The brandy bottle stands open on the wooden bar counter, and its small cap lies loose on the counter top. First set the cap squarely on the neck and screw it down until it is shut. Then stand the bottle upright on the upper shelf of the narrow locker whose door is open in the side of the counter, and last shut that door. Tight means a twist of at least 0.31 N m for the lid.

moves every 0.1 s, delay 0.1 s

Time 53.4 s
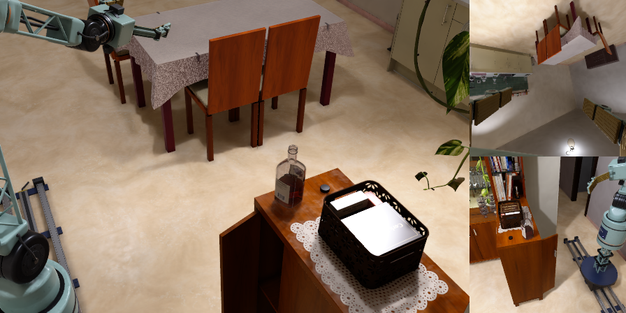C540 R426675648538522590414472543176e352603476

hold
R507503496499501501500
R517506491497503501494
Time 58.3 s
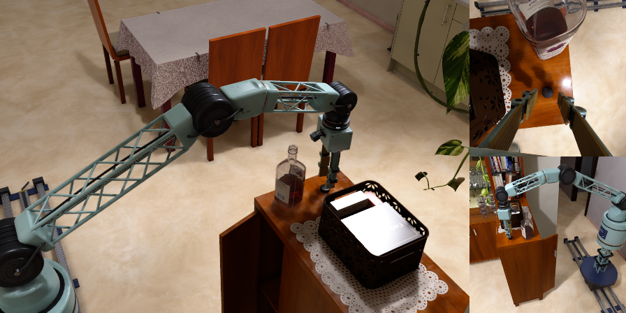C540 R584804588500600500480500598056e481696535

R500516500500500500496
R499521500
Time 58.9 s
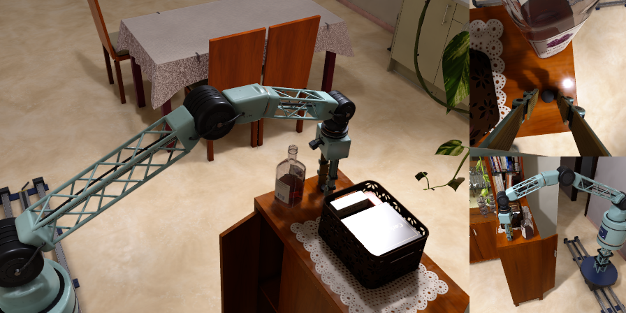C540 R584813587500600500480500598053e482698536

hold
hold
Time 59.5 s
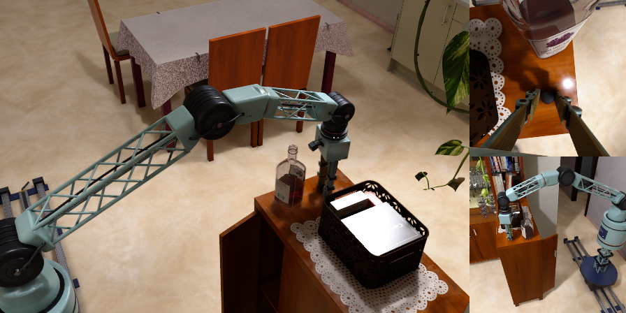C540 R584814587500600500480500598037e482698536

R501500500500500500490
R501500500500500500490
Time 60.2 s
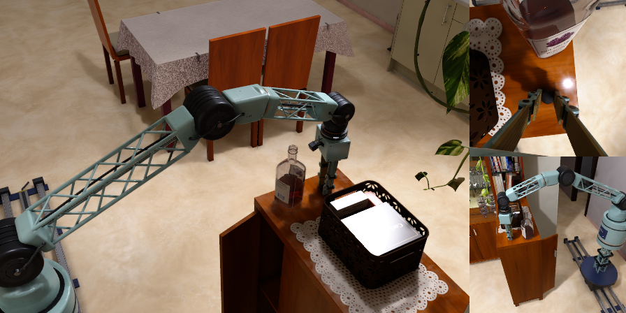C540 R584814587500600500480500598034e482698536

hold
R500489500
R499476500
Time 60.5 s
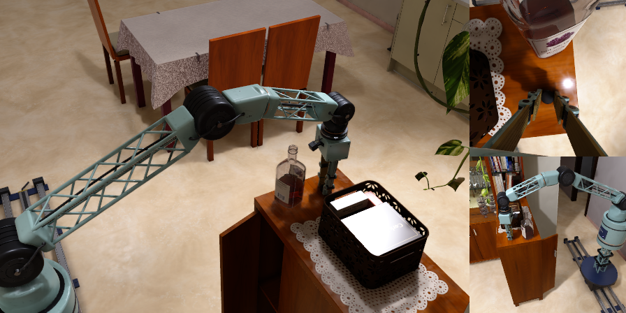C540 R584813587500600500480500598034e482698536

R498461499
R498454499
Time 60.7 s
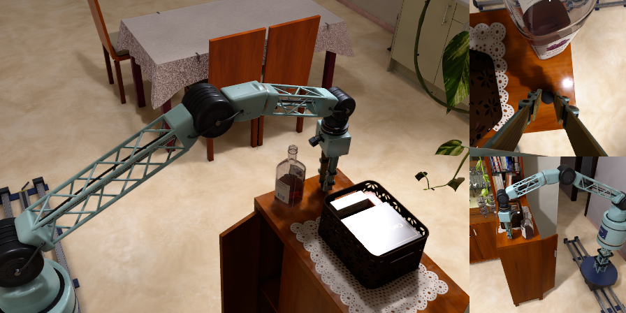C540 R583807587500600501480500598034e481696535

R497449499
R496446499499499501500
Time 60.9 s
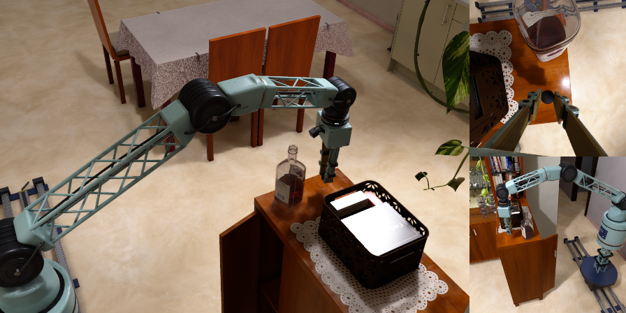C540 R583797587501600501480499598034e479692534

R494446498
R494446497
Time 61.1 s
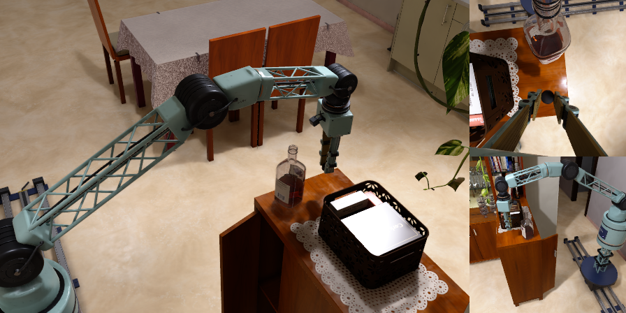C540 R582785587501600500479500598034e477688534

R492446497
R490447496
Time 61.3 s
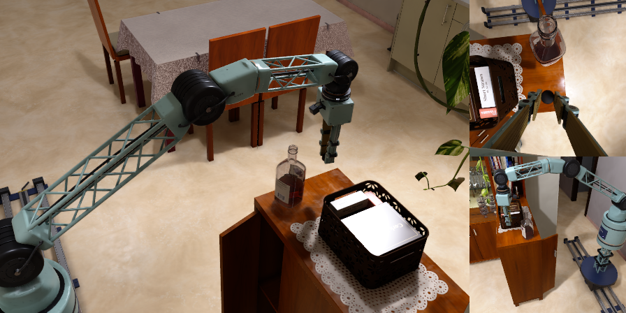C540 R580770586501600500479500598034e474682532

R485449494
R479453492
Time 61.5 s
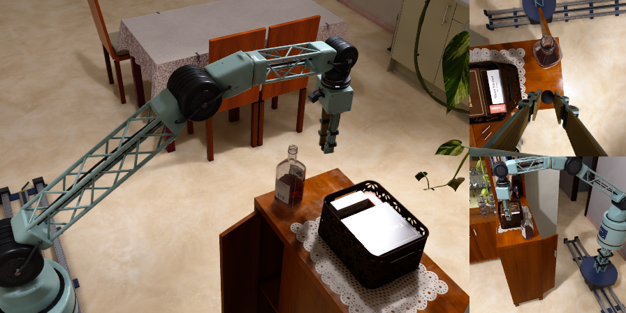C540 R578761585501600500479500598034e473680532

R471462489500499501500
R464473487
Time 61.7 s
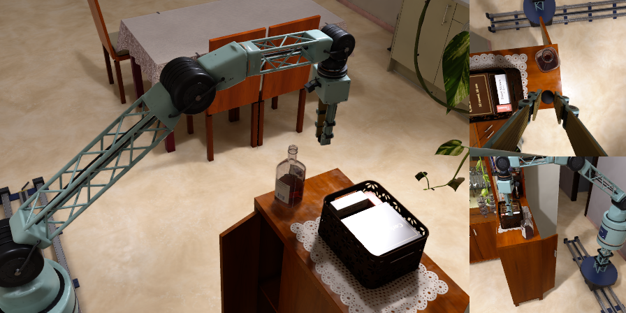C540 R571750583501600500478500598034e465668529

R462484486
R463492486
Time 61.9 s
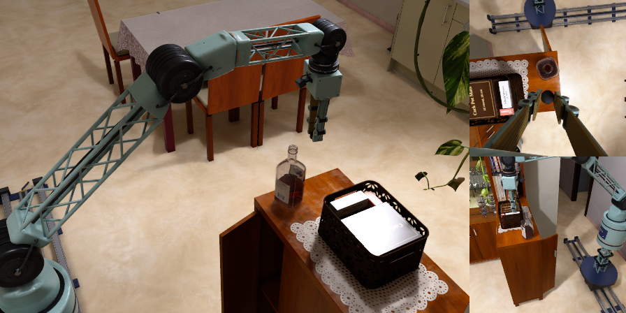C540 R565747581501600501478500598034e461662527

R468499488
R473502490
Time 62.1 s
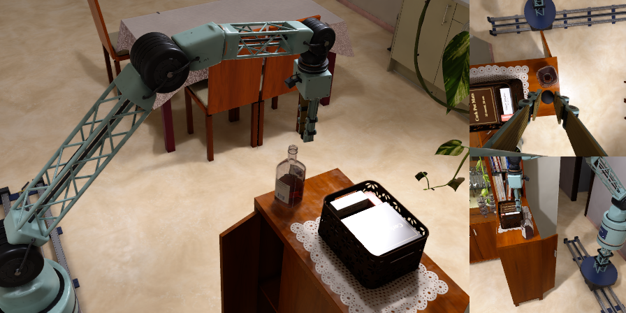C540 R557746578501600501478500598034e453652523

R480502493
R486502495
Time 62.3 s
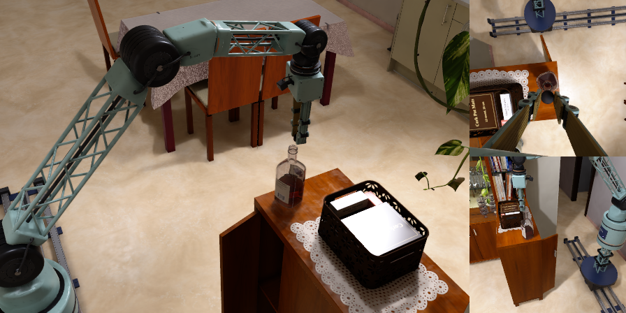C540 R551747575501600501478500598034e447645520

R493501498
hold
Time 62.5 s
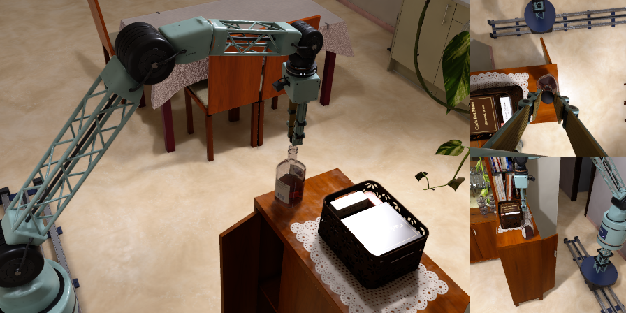C540 R549747575500600500478500598034e446644520

R500500500
hold
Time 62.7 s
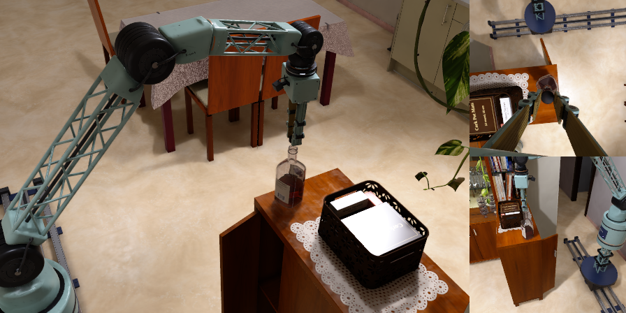C540 R549747575500600500478500598034e446645520

hold
R499505500
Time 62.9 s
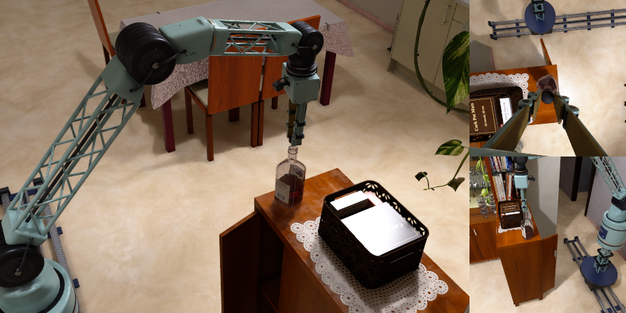C540 R549747575500600500478500598034e446645520

R498511499
R499513499
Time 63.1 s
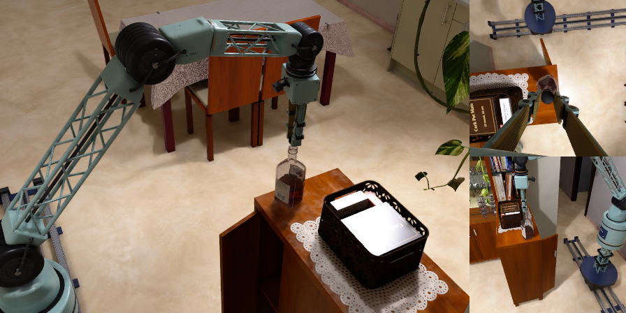C540 R549748575500600500478500598034e446645520

R499510499
R500507500
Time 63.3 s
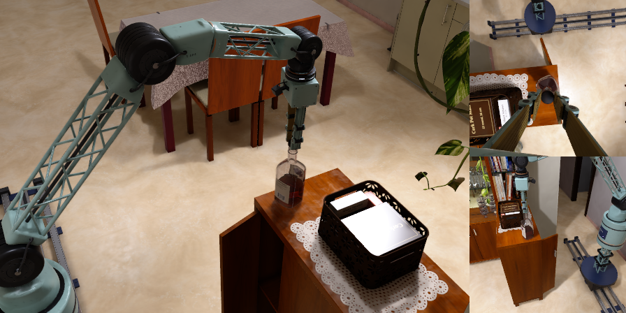C540 R548751574500600500478500598034e446645520

R500506500
R500506500
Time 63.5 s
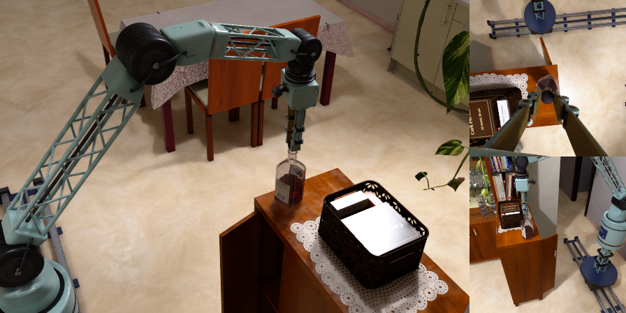C540 R548753574500600500478500598034e446645520

R500506500
R500505500
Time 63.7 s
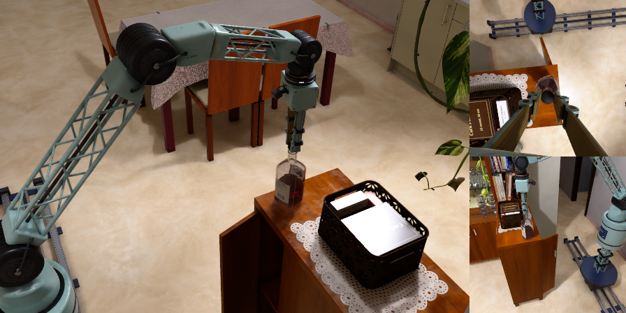C540 R548754574500600500478500598034e446645520

R500504500
R500502500
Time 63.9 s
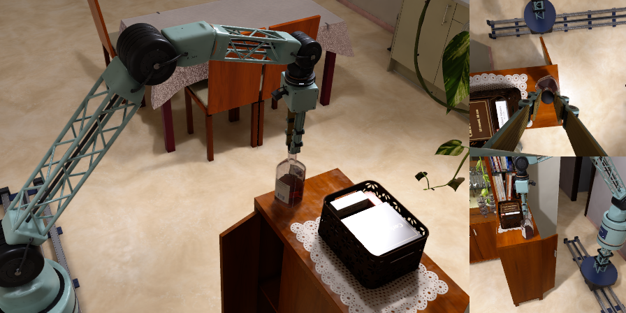C540 R548755574500600500478500598034e446645520

R500501500
hold
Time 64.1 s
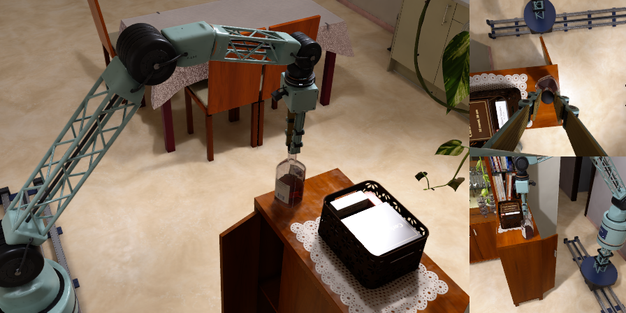C540 R548755574500600500478500598034e446645520

hold
R500502500500508500500
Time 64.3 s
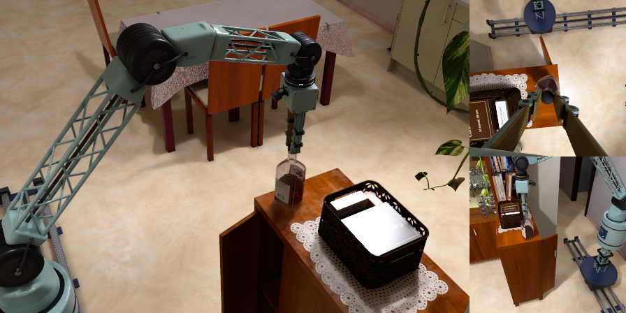C540 R548755574500600500478500598034e446645520

R500503501500517500500
R500504501500528500500
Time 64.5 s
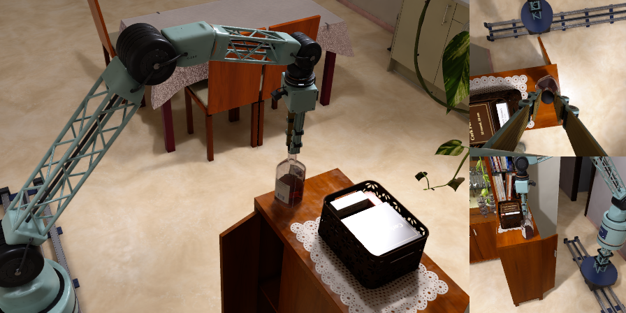C540 R548755574500600501486499599034e446645520

R500504501499536500500
R500505500500539500500
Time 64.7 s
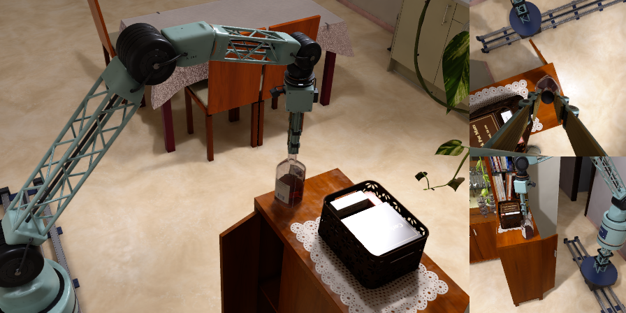C540 R548755574500600500516500599034e446645520

R500505500500540500500
R500506500500540500500
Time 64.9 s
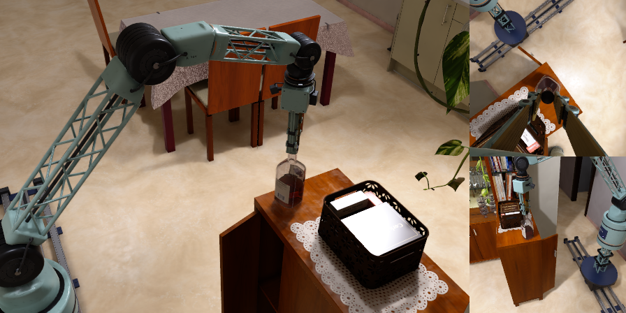C540 R548755574500600501545499589034e446645520

R500506500499540501500
R500507500500541501500
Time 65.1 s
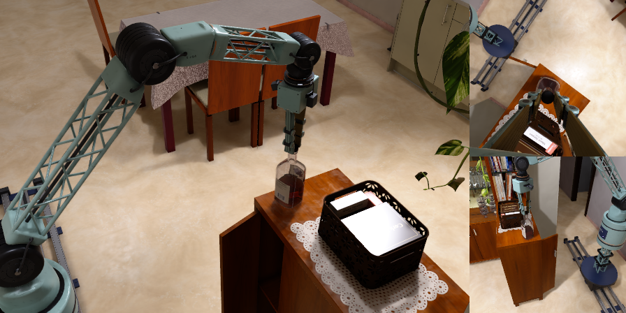C540 R548755574500600500569500572034e446645520

R500507500500541500500
R499508500499540500500
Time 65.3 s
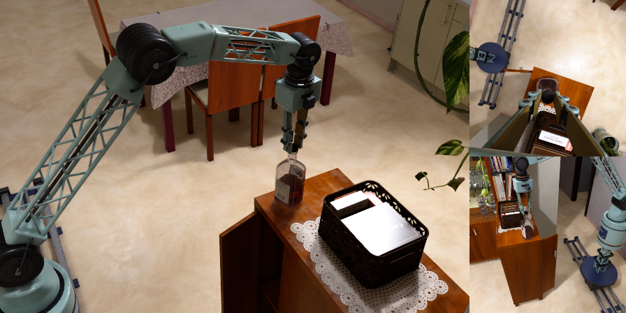C540 R548755574500600501584499555034e446645520

R500508500500540501500
R500509499500540501500
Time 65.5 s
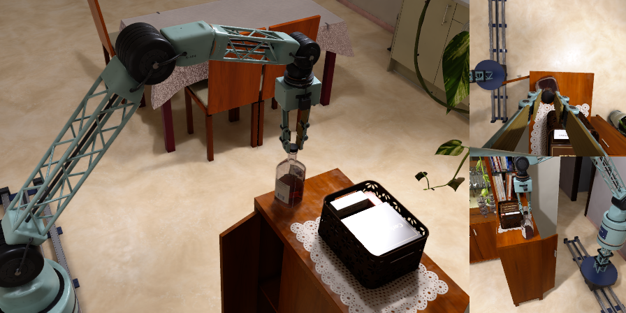C540 R548755575501600500596499528034e446645521

R499509499500541501500
R499509500500541501500
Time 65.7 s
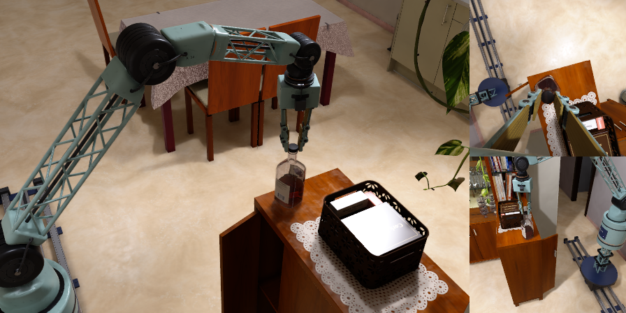C540 R549755575501600500599499490034e446645520

R499510500500540501500
R499510500500540501500
